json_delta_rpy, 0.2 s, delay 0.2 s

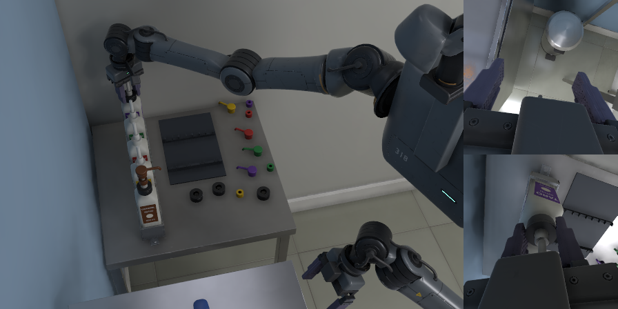R 385 -821 970, 0 0 -100, -100 -8 0, 40. L 350 -3 976, 47 -15 -87, -30 -96 0, 94. Base. Camera 864 371 2243, -36 -51 -78, -81 58 0

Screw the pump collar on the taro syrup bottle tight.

{"right": {"position": {"x": -0.2, "y": 0.0, "z": 0.1}, "rotation": {"roll": 0.1, "pitch": 0.0, "yaw": -24.4}, "grip": 0.32}}
